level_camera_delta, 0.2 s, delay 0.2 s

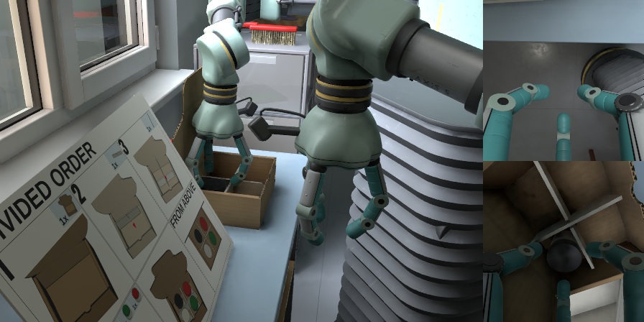R -44 406 845, -7 100 1, 31 3 -95, 61, tips 0 -38 147, 34 20 146, -33 20 147. L 112 309 512, 0 100 0, -32 0 95, 40, tips 0 28 147, 24 -14 147, -24 -14 147. Base. Camera 1199, 1 41 91, 100 -2 0

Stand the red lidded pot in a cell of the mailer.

R552467559500500499510t500495500i504502500m495502500 L500500500500500500501t500500500i500500500m500500500 B500500500
